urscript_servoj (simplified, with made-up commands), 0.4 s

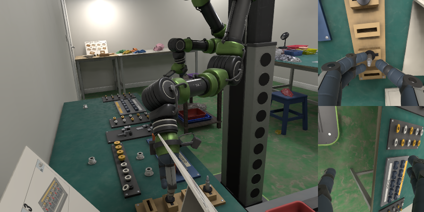R joints -8 -46 143 0 -109 0, 225 -200 122, 47 6 -88, 87 12 47, 126, tips 0 -75 146, 12 74 147, -12 74 147. L joints 28 18 77 -31 -70 -127, 532 526 62, -1 0 -100, 22 98 -1, 15, tips 0 17 145, 12 -15 147, -12 -16 146. Torso joints 702. Base. Camera 706 1006 450, -30 -90 -31, -94 33 -6
right: servoj([-0.1409, -0.7965, 2.4934, 0.0003, -1.9035, 0.0047])
right: rq_move(0)
right: set_thumb([0.000, -0.075, 0.146])
right: set_index([0.012, 0.074, 0.147])
right: set_middle([-0.012, 0.074, 0.147])
left: servoj([0.4965, 0.3186, 1.3446, -0.5426, -1.2210, -2.2165])
left: rq_move(224)
left: set_thumb([0.000, 0.017, 0.145])
left: set_index([0.012, -0.015, 0.147])
left: set_middle([-0.012, -0.016, 0.146])
set_torso([0.702])
set_base([0.000, 0.000, 0.0000])

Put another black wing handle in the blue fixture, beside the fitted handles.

left: servoj([0.4969, 0.3199, 1.3056, -0.5506, -1.1873, -2.1955])
left: rq_move(225)
set_base([0.000, 0.000, -0.0001])
